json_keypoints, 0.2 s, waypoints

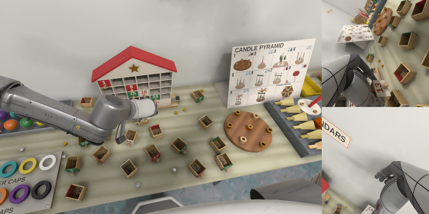R 579 -326 580, 0 0 -100, 100 0 0, 104, tips 9 -10 133, 25 112 135, 7 113 135, -11 113 131. L 495 -17 124, 46 7 -88, -15 99 0, 25, tips 14 -21 134, 16 -77 135, 7 -48 68, -11 -46 61. Base. Camera 129 -15 659, 59 -11 -80, -18 -98 0
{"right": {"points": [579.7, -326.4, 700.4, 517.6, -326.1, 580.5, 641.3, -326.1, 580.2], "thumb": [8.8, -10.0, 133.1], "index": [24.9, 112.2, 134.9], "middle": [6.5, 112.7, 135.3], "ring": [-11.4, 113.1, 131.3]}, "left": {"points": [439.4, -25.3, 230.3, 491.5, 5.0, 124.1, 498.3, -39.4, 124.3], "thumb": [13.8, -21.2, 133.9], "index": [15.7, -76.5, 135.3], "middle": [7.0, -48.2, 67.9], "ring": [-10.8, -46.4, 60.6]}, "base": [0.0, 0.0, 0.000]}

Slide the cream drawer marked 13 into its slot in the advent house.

{"right": {"points": [579.9, -325.9, 700.5, 517.6, -325.7, 580.7, 641.3, -325.6, 580.3]}, "left": {"points": [454.5, 24.9, 242.0, 504.5, 48.8, 134.6, 509.5, 19.7, 134.5], "thumb": [14.6, -36.1, 131.0], "index": [17.6, -62.2, 132.2], "middle": [7.0, -47.5, 68.3], "ring": [-10.8, -46.5, 60.6]}, "base": [0.1, -0.1, 0.000]}
